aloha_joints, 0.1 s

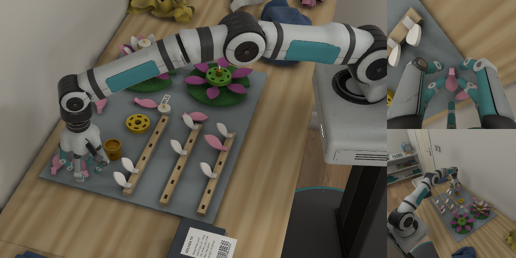R joints -14 68 42 0 70 33, 775 185 49, 0 0 -100, 95 -31 0, 78, tips 0 -37 146, 35 -11 146, 12 17 147, -49 68 147, -20 -7 146. Torso joints 622. Base. Camera 488 1230 1246, 0 -71 -71, -100 -3 3
[-0.252, 1.188, 0.734, 0.001, 1.214, 0.572, 0.49, 0.000, -0.037, 0.146, 0.035, -0.011, 0.146, 0.012, 0.017, 0.147, -0.049, 0.068, 0.147, -0.020, -0.007, 0.146, 0.622, 0.000, 0.000, 0.000]

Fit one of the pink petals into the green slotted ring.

[-0.252, 1.202, 0.739, -0.002, 1.191, 0.570, 0.49, 0.000, -0.037, 0.146, 0.035, -0.011, 0.146, 0.012, 0.016, 0.146, -0.049, 0.067, 0.147, -0.019, -0.006, 0.146, 0.622, 0.000, 0.000, 0.000]
